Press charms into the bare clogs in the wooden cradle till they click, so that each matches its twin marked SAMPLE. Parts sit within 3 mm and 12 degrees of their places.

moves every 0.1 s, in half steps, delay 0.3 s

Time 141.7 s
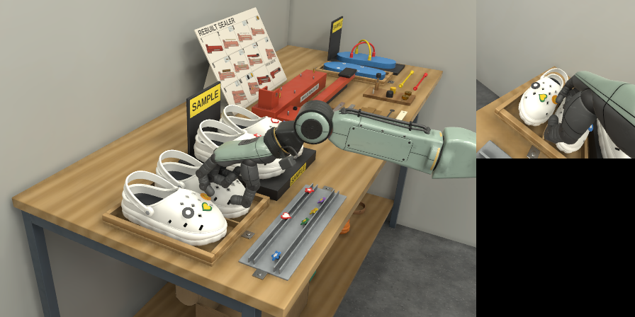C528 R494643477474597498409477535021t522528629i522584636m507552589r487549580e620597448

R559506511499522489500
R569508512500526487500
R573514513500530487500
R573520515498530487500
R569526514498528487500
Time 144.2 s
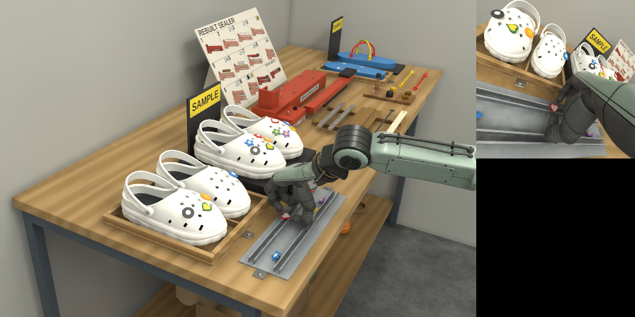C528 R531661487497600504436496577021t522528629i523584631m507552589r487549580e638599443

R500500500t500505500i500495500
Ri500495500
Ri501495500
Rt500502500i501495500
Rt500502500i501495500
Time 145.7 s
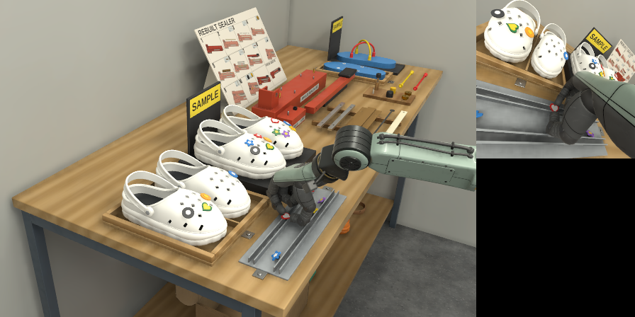C528 R531661487497600504436495577007t522536628i524572630m508552587r487549577e638599443

Rm500501497r500501497
R500498500
R498492501
R493484502500502500500
R491476502499506502500
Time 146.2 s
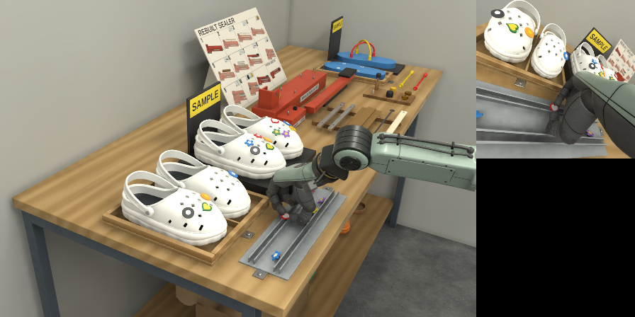C528 R531661487497600504436495577006t523537628i524572631m508552581r487549573e638599443

R487470502499510502500
R484468504498516501500
R482468505497522503500
R477470506499528504500
R477474506499532504500
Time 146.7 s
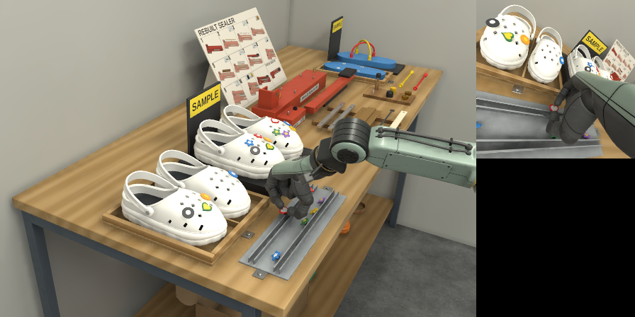C528 R529656487496600503440495580006t523537628i524571631m508553580r487550572e636599443

R477478506496534505500
R477482506496534505500
R477482506499534504500
R476482505499534504500
R475484507496534505500
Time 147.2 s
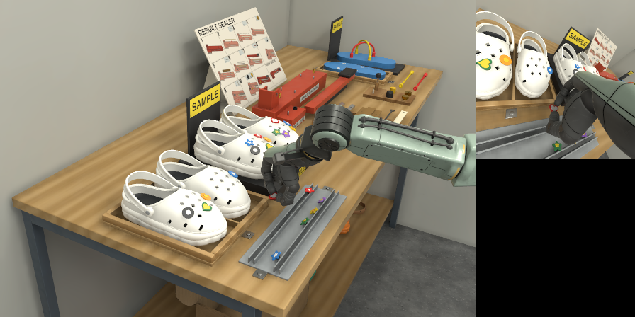C528 R523648489493600502464495593006t523537628i524571631m508553580r487550572e627598445

R475484507496534505500
R474484505496536505500
R474484505499534504500
R473486507499534504500
R473486507496534505500
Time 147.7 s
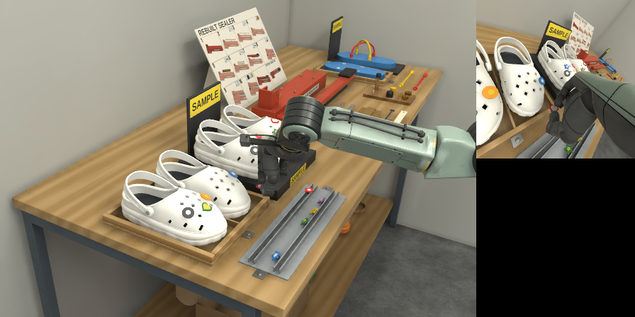C528 R516644491488599503497497600006t523537628i524571631m508553580r487550572e613595446

R475486507496534505500
R475488507496534505500
R473488507496534505500
R471488506496534505500
R471488506496536505500
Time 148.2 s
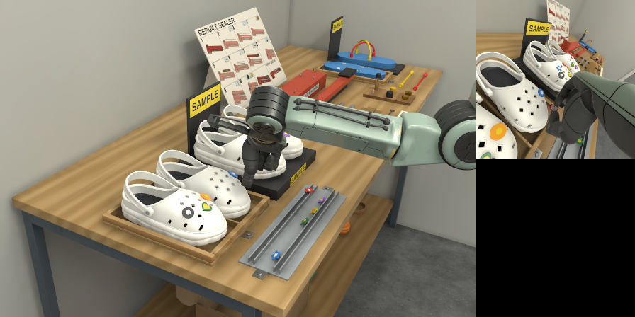C528 R509640492484599505531500595006t523537628i524571631m508553580r487550572e597589448

R471492508497534503500
R471496508497532503500
R472498509499528504500
R477498508499522504500
R482500505497516503500
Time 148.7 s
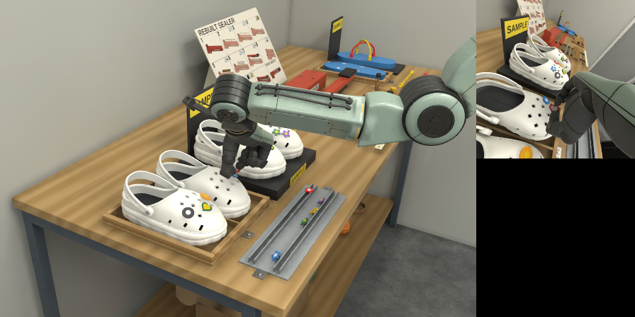C528 R500637495482598508561505579006t523537628i524571631m508553580r487550572e581578451

R485502502499512502500
R489504501499508502500
hold
hold
hold
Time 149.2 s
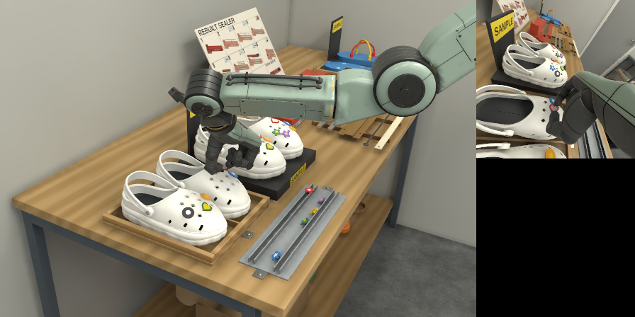C528 R494637496481598511575508565006t523537628i524571631m508553580r487550572e569567453

hold
hold
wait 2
R495508509507496510500
R491514516515492519500
R495512511511494514500
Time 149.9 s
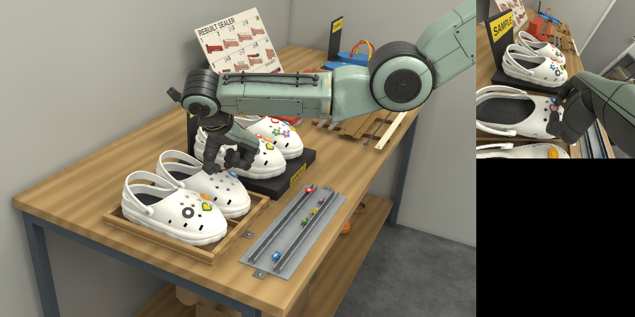C528 R494637496480597511576508564006t523537628i524571631m508553580r487550572e568566454

R497508503t500503499i500496498
R496506501
R498506501
R498506501
R500508500
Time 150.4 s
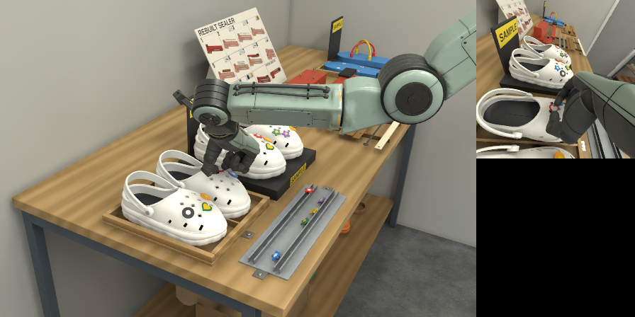C528 R492640499471594516573510568006t523537629i524571631m508553580r487550572e573571452

R500508500
R499510502
R501510502
R503510503
R505510506
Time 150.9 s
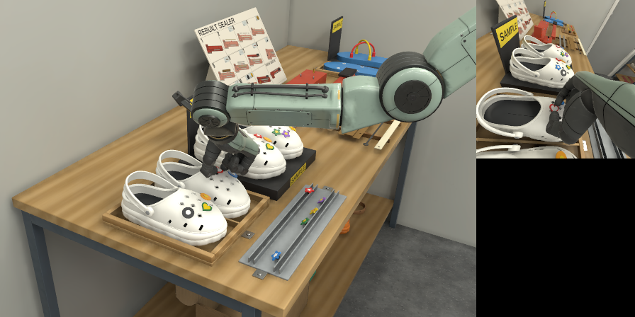C528 R492640499471594517573510568006t523537629i524571630m508553580r487550572e572570453

R507510506
hold
hold
hold
R503506503
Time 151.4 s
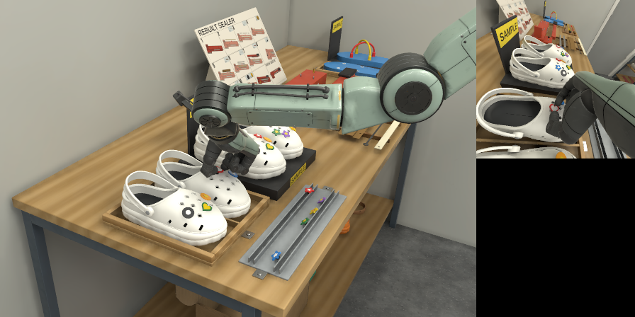C528 R492640499471594517573511568006t523537628i524571630m508553580r487550572e573571453

R504502501
R505498497
R506492493
R505488491
R505488491
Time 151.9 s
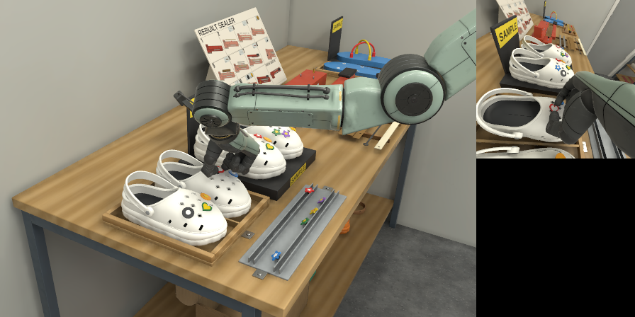C528 R492640500471594517573510568006t523537629i524571630m508553580r487550572e573571453

R505492491
R504496495
hold
R500500500
hold
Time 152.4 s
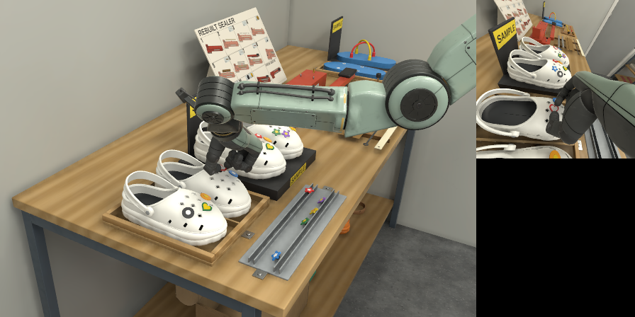C528 R494638497471594517573510568006t523537629i524571631m508553580r487550572e575573452

hold
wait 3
R495504509499494504500
R489510518497490510500
R492512512
R496510505499498502500
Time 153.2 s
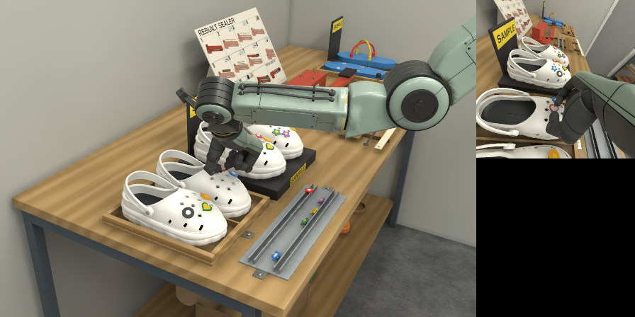C528 R494638497471594516572511568006t523537629i524571631m508553580r487550572e575573451

R498506501
R500504500
R500504500
R500506500
R500506500
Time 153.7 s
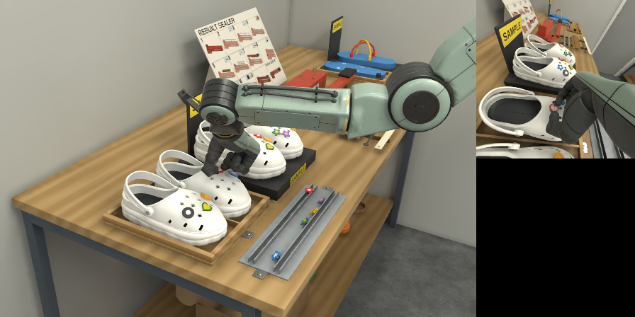C528 R492640500467593514569514571006t523537629i524571631m508553580r487550572e577574453

R500506500
hold
R500502500
hold
hold
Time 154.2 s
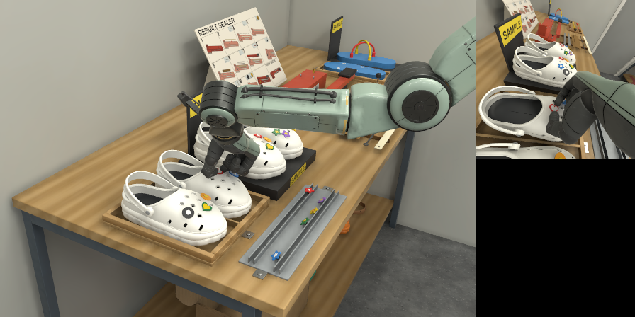C528 R492641500467593514569514571006t523537629i524571631m508553580r487550572e576574453

Rt499502499i500498499
Rt500501500i500499500
Rt500499500i500501500
hold
Rt500499500i500501500
Rt500498500i500502500
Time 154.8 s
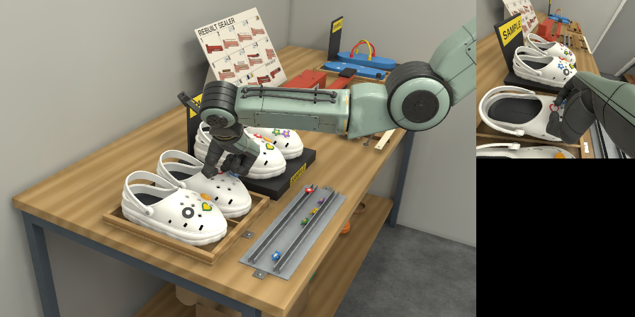C528 R492641500466593514569514571007t523537629i524571630m508553580r487550572e576574453

Rt500496500i499504500
Rt500493500i499509500m500500503r500499502
Rt500492500i499511500m500499506r500499505
Rt500496500i499508500m500500507r500499506
Rt499500500m500500505r500500505
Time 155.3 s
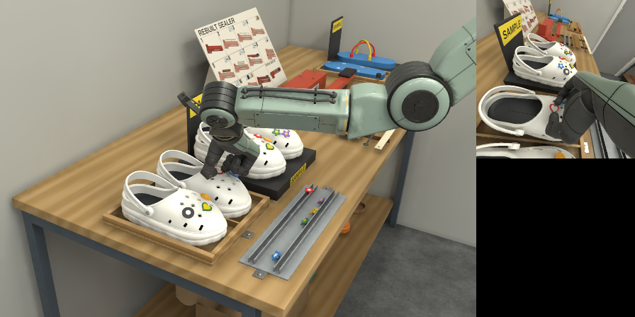C528 R492641500467593514569514571011t523534629i524574630m508553580r487550572e576574453

Rt500502500m500500503r500500503
Rm500500502
Rr500500501
hold
hold
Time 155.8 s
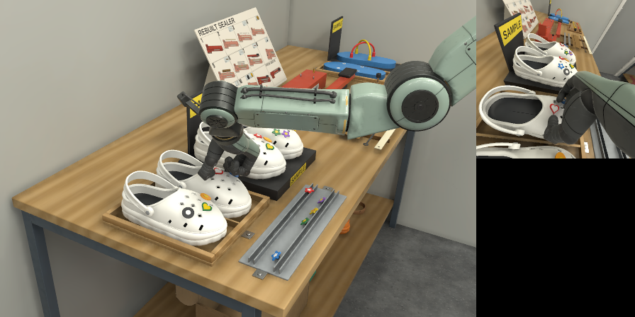C528 R491641500467593514569514571021t522528629i523583630m508552589r487548579e576574453

R502492499i500502501
R505484497500498500500
R502486494500486492500i500501500
R498492491502474486500i500499500
R495496488503468484500
R496500486503466484500i500499500
R497502489503466484500
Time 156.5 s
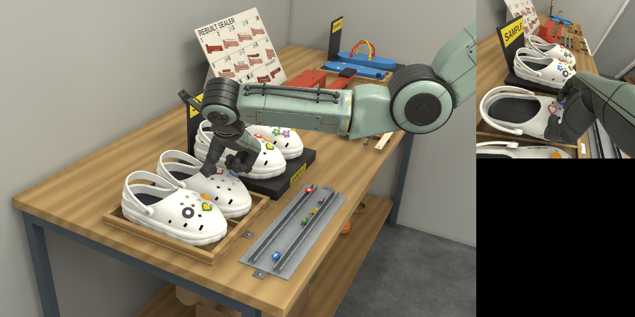C528 R492639499468594512566512574021t522529629i523585631m508553589r487549579e577575452

R499502489503468482500
R498500491503468482500
R496500491503468484500
R496500491503468484500
R498500491503466484500
